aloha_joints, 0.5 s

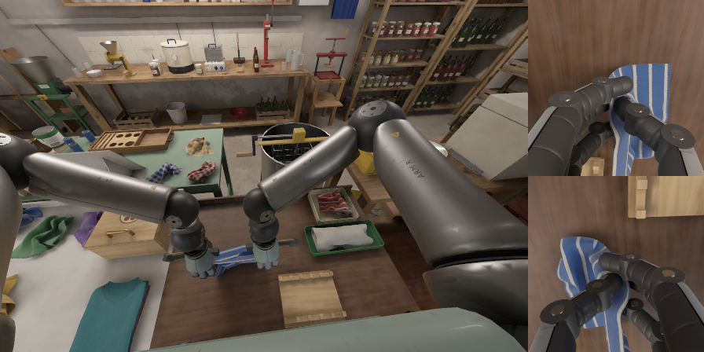R joints 97 9 -120 121 -64 -8 17, 344 -41 144, 0 -4 -100, -100 -3 0, 0, tips 0 -3 144, 23 -5 143, 0 14 149, -23 -3 144. L joints 98 31 -124 132 -64 -14 5, 338 157 147, 0 3 -100, 100 -2 0, 0, tips 0 7 145, 23 5 144, 0 -11 149, -23 2 145. Torso joints 851. Base. Camera 135 -8 778, 68 -8 -73, -11 -99 0
[1.705, 0.540, -2.166, 2.307, -1.124, -0.249, 0.085, 0.00, 0.000, 0.007, 0.145, 0.023, 0.005, 0.144, 0.000, -0.011, 0.149, -0.023, 0.002, 0.145, 1.685, 0.156, -2.086, 2.116, -1.125, -0.140, 0.302, 0.00, 0.000, -0.003, 0.144, 0.023, -0.005, 0.143, 0.000, 0.014, 0.149, -0.023, -0.003, 0.144, 0.851, 0.000, 0.000, 0.000]

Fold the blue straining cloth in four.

[1.762, 0.609, -2.142, 2.307, -1.104, -0.184, -0.136, 0.00, 0.000, -0.007, 0.138, 0.023, 0.006, 0.143, 0.000, 0.005, 0.143, -0.023, 0.005, 0.143, 1.747, 0.138, -2.063, 2.076, -1.160, -0.034, 0.140, 0.00, 0.000, 0.013, 0.135, 0.023, -0.005, 0.143, 0.000, -0.004, 0.142, -0.023, -0.005, 0.142, 0.851, 0.000, 0.000, 0.000]
